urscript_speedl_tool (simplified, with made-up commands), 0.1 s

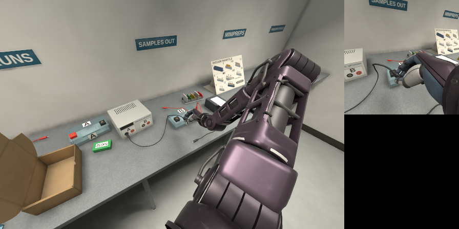R 76 456 497, -62 74 26, 18 -19 97, 8, tips 12 28 105, 20 49 105, 5 49 105, -8 36 47, -18 35 42. Base. Head -50 40. Camera 613, 0 65 76, 100 0 0

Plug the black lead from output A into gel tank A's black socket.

speedl(in_tool([0.118, -0.007, 0.025, -0.19, 0.60, 0.32]), a=5)
rq_move(255)
set_thumb([0.000, 0.000, 0.000])
set_index([0.000, 0.000, 0.000])
set_middle([0.000, 0.000, 0.000])
set_ring([0.000, 0.000, 0.000])
set_little([0.000, 0.000, 0.000])
set_base([0.000, 0.000, 0.00])
set_head([0.00, 0.00])
